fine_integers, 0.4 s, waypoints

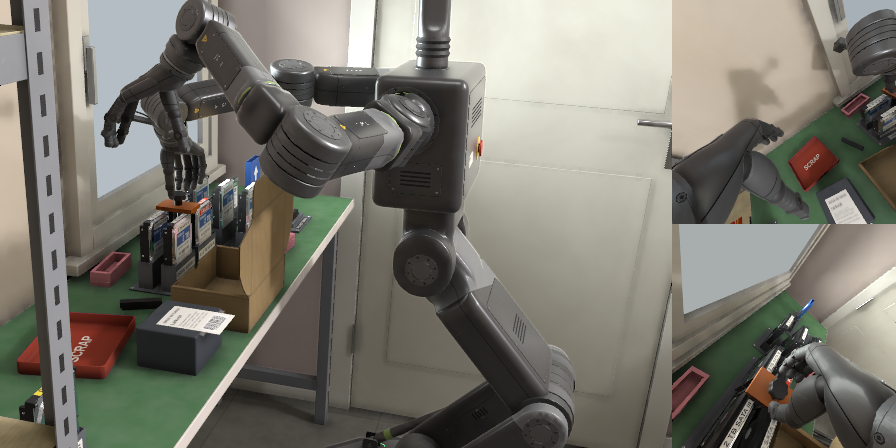R 520 68 955, 0 0 -100, 15 -99 0, 44, tips 15 18 124, 21 76 125, 4 76 125, -12 77 122, -28 79 109. L 398 381 1137, 0 0 -100, -100 -7 0, 96, tips 15 12 123, 21 -106 124, 4 -106 125, -13 -107 122, -28 -104 102. Base. Camera -247 1502 1452, 26 -91 -33, -96 -29 5
51971,6832,95494,31320,2376,23,4355,1503,1772,12406,2096,7605,12520,407,7648,12505,-1243,7715,12174,-2763,7915,10943,39832,38136,113703,22952,-21424,11,9600,1510,1202,12308,2108,-10566,12423,400,-10619,12530,-1251,-10691,12154,-2809,-10440,10220,0,0,0

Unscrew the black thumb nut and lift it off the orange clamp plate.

51990,6832,94541,31300,2512,6,4364,1519,1767,12403,2092,7612,12517,408,7673,12486,-1245,7696,12171,-2749,7841,10942,39812,38150,113709,22948,-21423,20,9600,1510,1202,12308,2108,-10566,12423,400,-10619,12530,-1251,-10691,12154,-2809,-10440,10220,-3,6,-1
